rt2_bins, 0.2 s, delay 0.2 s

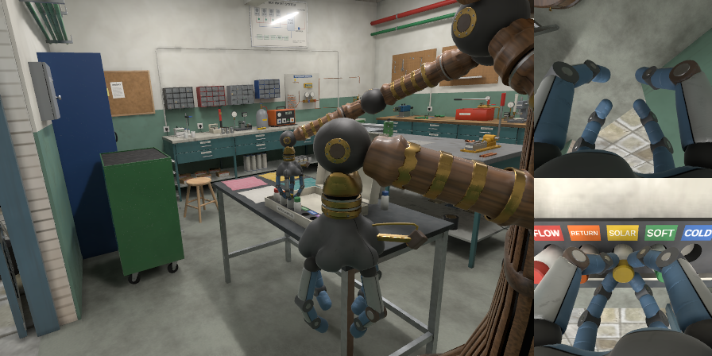R 851 -228 94, 0 0 -100, -33 94 0, 25, tips 0 -21 178, 23 0 178, 1 23 178, -22 0 178. L 231 624 229, 0 0 -100, -90 44 0, 56, tips 0 37 179, 38 0 179, 0 -38 179, -38 0 179. Base. Camera 52 1057 590, 57 -78 -26, -82 -58 -5

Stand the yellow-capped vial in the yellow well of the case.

0 128 128 128 128 128 128 207 128 122 128 134 128 128 128 134 128 123 128 128 128 128 128 128 128 128 182 128 128 128 128 128 128 128 128 128 128 128 128 128 128 128
